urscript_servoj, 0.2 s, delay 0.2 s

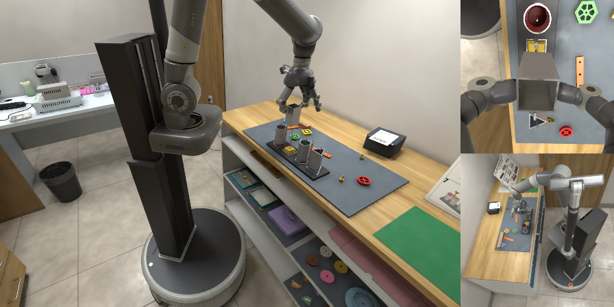R joints -11 8 14 119 -18 62 -32, 451 178 213, -1 1 -100, 76 65 0, 34, tips 0 -30 158, 30 94 176, 0 27 160, -30 103 173. Torso joints 774. Base. Camera 406 -703 605, -20 79 -58, 97 23 -2
servoj([-0.1884, 0.1461, 0.2467, 2.0822, -0.3137, 1.0780, -0.5566])
rq_move(197)
set_thumb([0.000, -0.030, 0.158])
set_index([0.030, 0.094, 0.176])
set_middle([0.000, 0.027, 0.160])
set_ring([-0.030, 0.103, 0.173])
set_torso([0.774])
set_base([0.000, 0.000, 0.0000])

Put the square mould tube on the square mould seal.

servoj([-0.1725, 0.1750, 0.2371, 2.0826, -0.3180, 1.0494, -0.5960])
rq_move(222)
set_thumb([0.000, -0.023, 0.155])
set_middle([0.000, 0.015, 0.155])
set_ring([-0.030, 0.100, 0.175])
set_base([0.000, 0.000, -0.0003])
